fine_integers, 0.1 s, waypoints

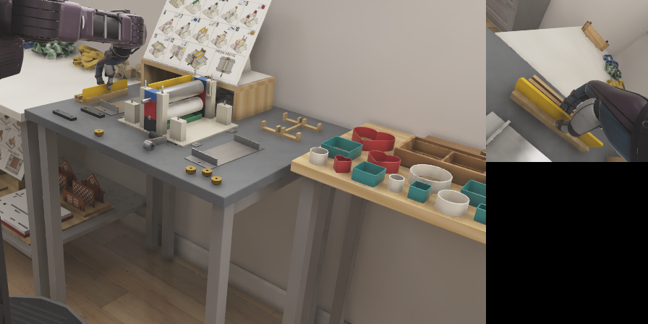R 602 35 868, 0 0 -100, 26 97 0, 15, tips 13 26 104, 20 54 105, 6 54 105, -8 34 55, -18 33 49. Base. Camera -897 -998 1415, 86 30 -40, 37 -93 8
60168,3456,86824,-4073,-31124,61,1548,1266,2553,10445,1952,5359,10549,555,5363,10478,-828,3408,5526,-1811,3325,4948,0,0,0

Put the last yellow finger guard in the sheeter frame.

60174,3465,86834,-4212,-31121,92,1000,1266,3053,10445,1952,4859,10549,555,4963,10478,-831,3410,5480,-1755,3332,4874,3,-11,0
